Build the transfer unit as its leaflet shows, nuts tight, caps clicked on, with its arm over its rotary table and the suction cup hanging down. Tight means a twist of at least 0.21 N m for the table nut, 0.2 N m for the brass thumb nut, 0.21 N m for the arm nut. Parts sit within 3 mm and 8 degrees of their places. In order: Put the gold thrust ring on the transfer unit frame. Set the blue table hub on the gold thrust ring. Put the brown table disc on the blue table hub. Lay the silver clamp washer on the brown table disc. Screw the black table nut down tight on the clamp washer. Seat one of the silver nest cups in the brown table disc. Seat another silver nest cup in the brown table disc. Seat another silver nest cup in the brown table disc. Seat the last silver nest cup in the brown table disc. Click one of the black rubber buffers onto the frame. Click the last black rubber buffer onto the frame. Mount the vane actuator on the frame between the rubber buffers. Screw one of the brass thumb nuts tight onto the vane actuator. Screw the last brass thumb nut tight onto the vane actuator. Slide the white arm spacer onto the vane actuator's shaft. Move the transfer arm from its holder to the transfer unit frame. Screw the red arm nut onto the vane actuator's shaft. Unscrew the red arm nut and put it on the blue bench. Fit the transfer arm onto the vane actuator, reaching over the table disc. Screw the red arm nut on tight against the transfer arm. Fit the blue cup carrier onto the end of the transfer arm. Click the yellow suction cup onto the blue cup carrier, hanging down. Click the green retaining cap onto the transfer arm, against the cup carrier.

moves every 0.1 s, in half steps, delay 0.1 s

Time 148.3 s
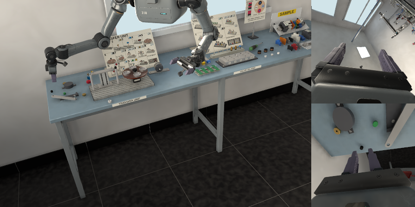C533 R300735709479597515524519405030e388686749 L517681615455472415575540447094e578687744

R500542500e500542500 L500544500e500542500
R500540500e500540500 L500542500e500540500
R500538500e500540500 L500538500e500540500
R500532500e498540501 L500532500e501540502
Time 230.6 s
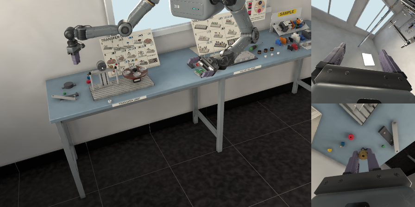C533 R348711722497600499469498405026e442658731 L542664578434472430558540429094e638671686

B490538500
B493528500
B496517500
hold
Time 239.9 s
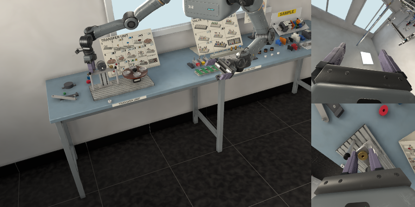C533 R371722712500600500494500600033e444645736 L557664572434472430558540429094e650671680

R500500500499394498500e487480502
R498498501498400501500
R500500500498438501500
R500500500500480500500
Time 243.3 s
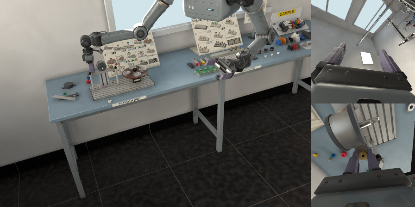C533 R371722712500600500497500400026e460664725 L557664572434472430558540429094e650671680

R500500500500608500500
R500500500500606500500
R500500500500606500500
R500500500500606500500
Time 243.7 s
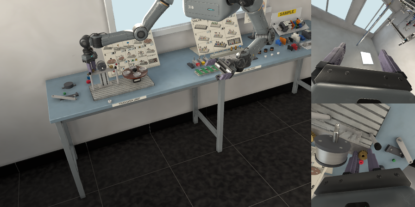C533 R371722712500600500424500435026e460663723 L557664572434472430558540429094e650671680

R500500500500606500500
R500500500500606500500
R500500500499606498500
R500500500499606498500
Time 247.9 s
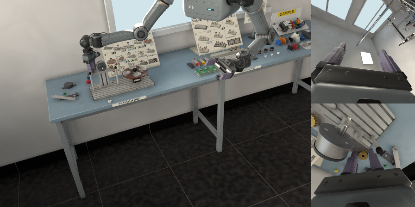C533 R371723712500600500483500401033e460663724 L557664572434472430558540429094e650671680

R500500500498394501500
R500500500500394500500
R498498501500394500500
R498498501498394501500
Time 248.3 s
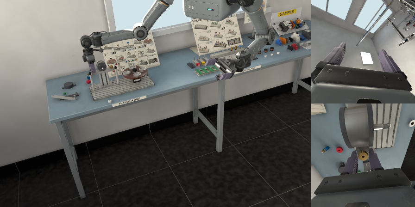C533 R371723712500600500560500420033e459663727 L557664572434472430558540429094e650671680

R500500500498394501500
R501500497500392500500
R500500500500392500500
R498500501500394500500
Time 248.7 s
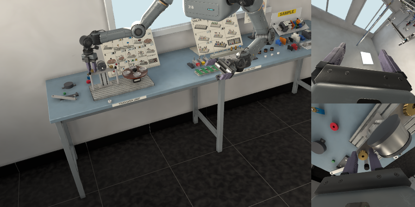C533 R371723712500600500599500490033e456660730 L557664572434472430558540429094e650671680

R500500500500394500500
R500498500499394498500
R500500500499394498500
R500500500500394500500
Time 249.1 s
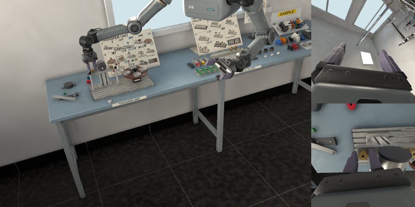C533 R371723712500600500576500565033e450653733 L557664572434472430558540429094e650671680

R500500500498394501500
R500500500498394501500
R501498502500394500500
R500498500500392500500
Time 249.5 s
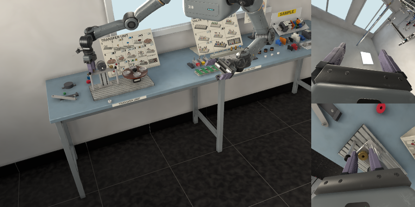C533 R371723712500600500504500600033e445646736 L557664572434472430558540429094e650671680

R500500500499394498500
R500500500500394500500
R500500500498400501500e494488501
R500500500500438500500
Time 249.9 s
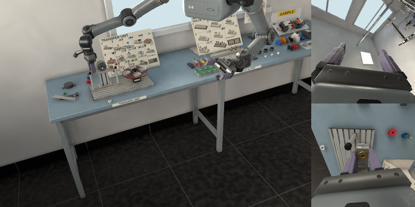C533 R371723712500600500431500573033e442641736 L557664572434472430558540429094e650671680

hold
R500500500500498500500
R500500500500500500467
hold
hold
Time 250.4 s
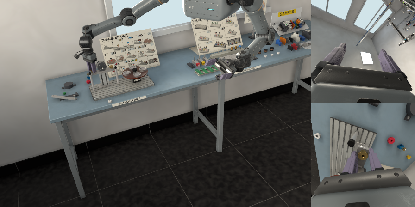C533 R371723712500600500425500566033e442641736 L557664572434472430558540429094e650671680

hold
hold
hold
R500500500500546500500
R500500500500592500500
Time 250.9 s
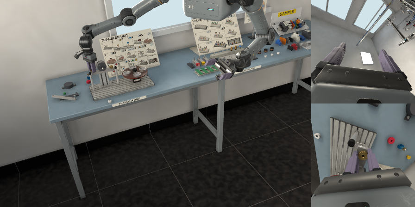C533 R371723712500600500428500569026e442642736 L557664572434472430558540429094e650671680

R500500500500606500500
R500500500500606500500e514524497
R500500500500608500500
R500500500500608500500
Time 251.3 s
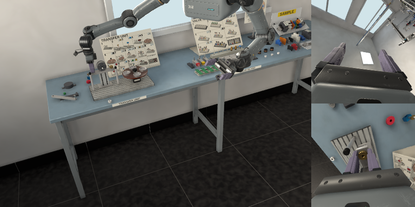C533 R371723712500600500500500600026e445646736 L557664572434472430558540429094e650671680

R498500501500608500500e518528491
R498500501500608500500
R498500501500608500500
R498500501500606500500
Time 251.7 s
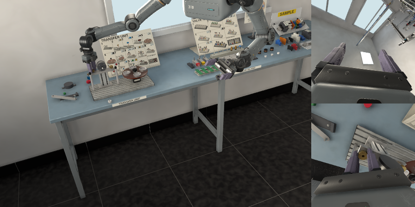C533 R371723712500600500573500568026e449652734 L557664571434472430558540429094e650671680

R498500501500606500500
R500500500500606500500
R500500500500608500500
R500500500500608500500
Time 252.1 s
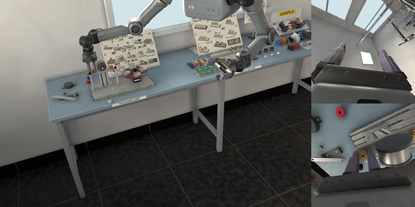C533 R371723712500600500600500493026e455659730 L557664572434472430558540429094e650671680

R500500500499606498500
R501500502499606498500
R501500502500606500500
R500500500500606500500
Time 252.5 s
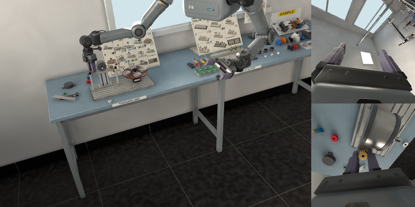C533 R371723712500600500563500422026e459663727 L557664571434472430558540429094e650671680

R500500500499606498500
R500500500499606498500
R500500500500606500500
R500500500500606500500
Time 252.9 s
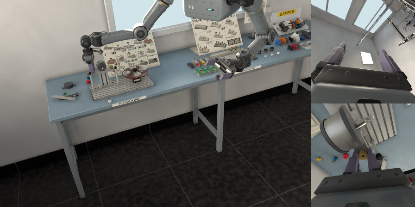C533 R371723712500600500486500401026e460664725 L557664571434472430558540429094e650671680

R500500500500608500500
R500500500500608500500
R500500500500606500500
R500500500499606498500
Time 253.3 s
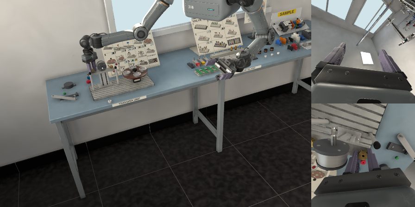C533 R371723712500600500418499442026e460662722 L557664572434472430558540429094e650671680

R500500500499606498500
R500500500500606500500
R500500500502608499500
R500500500499608498500
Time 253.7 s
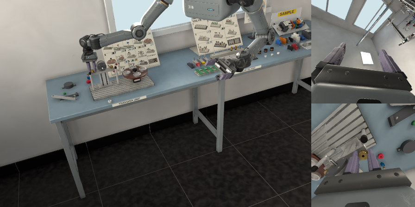C533 R371723712500600499402500520026e456658718 L557664572434472430558540429094e650671680

R500500500500606500500
R500500500500606500500
R498500501500606500500
R498500501499606498500
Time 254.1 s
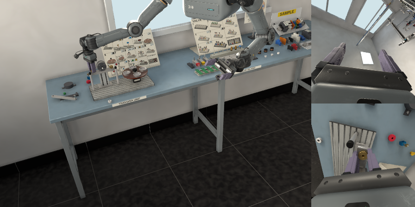C533 R371723712500600500448500585026e451650712 L557664572434472430558540429094e650671680

R498500501499606498500
R498500501500606500500
R498500501500606500500
R498500501500600500510e489480496
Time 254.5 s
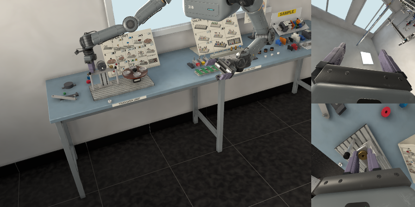C533 R371723712500600499526501596026e446642709 L557664572434472430558540429094e650671680

R498500501500562500507
R498500501500520500500
hold
hold
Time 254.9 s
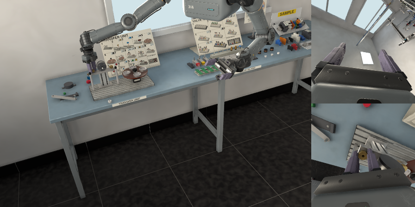C533 R371723712500600499561501580031e446641709 L557664572434472430558540429094e650671680

hold
R502500499500500500500
hold
hold
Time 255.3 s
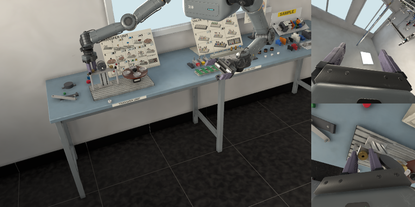C533 R371723712500600499561501580033e446641709 L557664572434472430558540429094e650671680

hold
R500500500500454500500
R500500500500408500500
R500500500500394500500
R500500500500394500500e519532511
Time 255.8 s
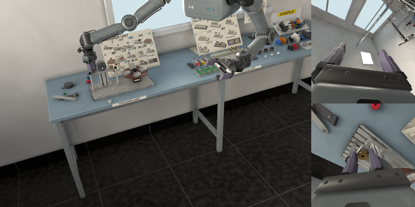C533 R371723712500600500521500598033e447644710 L557664572434472430558540429094e650671680

R500500500500392500500
R500502500498392501500
R498500501498394501500
R500500500500394500500
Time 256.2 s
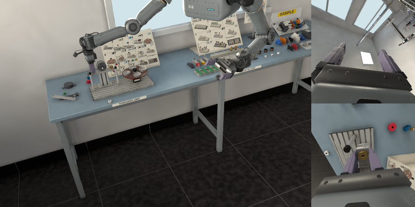C533 R371723712500600500442500582033e452652713 L557664572434472430558540429094e650671680

R500500500500394500500e524538526
R500502500498392501500
R501502502498392501500
R500500500498394501500
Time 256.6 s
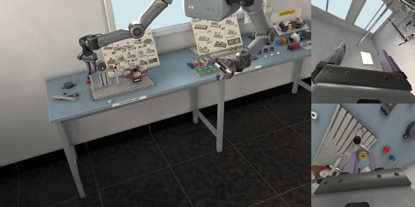C533 R371723712500600500401500513033e457659719 L557664572434472430558540429094e650671680

R500500500498394501500
R500500500498394501500
R500500500500394500500
R498500501500394500500
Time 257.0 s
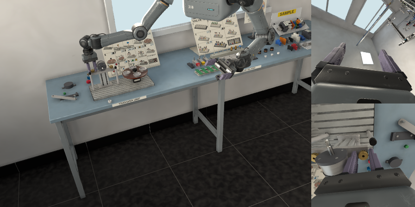C533 R371723712500600500423500437033e460663722 L557664572434472430558540429094e650671680

R498500501498394501500
R500500500498394501500
R500500500500394500500
R500500500500394500500
